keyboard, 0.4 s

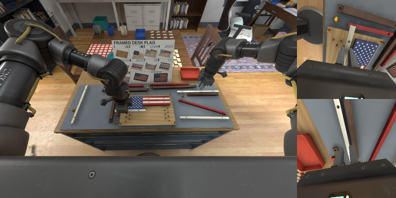R 356 565 477, 0 100 0, 1 0 -100, 17. L -127 545 289, -1 100 7, -2 -7 100, 12. Base. Head 0 56. Camera 633, 0 83 56, 100 0 0

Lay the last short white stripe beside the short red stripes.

L> d87 w29 i2 x12
